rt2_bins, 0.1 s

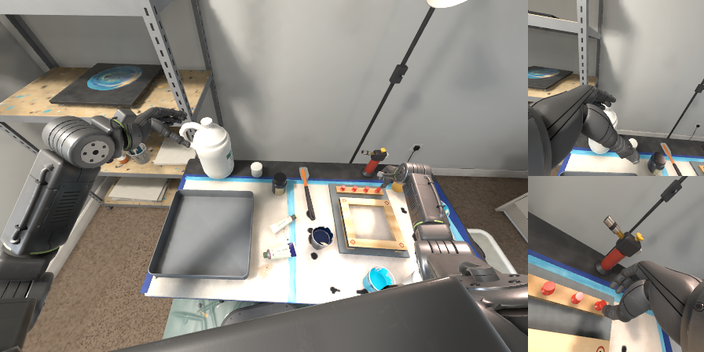R 496 -573 97, 0 0 -100, 85 -52 0, 29, tips 13 18 105, 20 60 105, 5 60 105, -8 34 56, -18 33 50. L 536 113 438, 16 -76 -63, -99 -12 -11, 81, tips 13 10 103, 18 -89 104, 3 -89 105, -11 -90 102, -24 -88 86. Base. Head -10 53. Camera 121 -9 753, 60 -11 -79, -18 -98 0

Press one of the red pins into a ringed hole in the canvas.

0 129 128 127 128 128 128 162 128 128 128 128 128 128 128 128 128 128 128 128 128 128 128 128 128 128 128 128 128 0 128 128 128 128 128 128 128 128 128 128 128 128 128 128 128 128 128 128 128 128
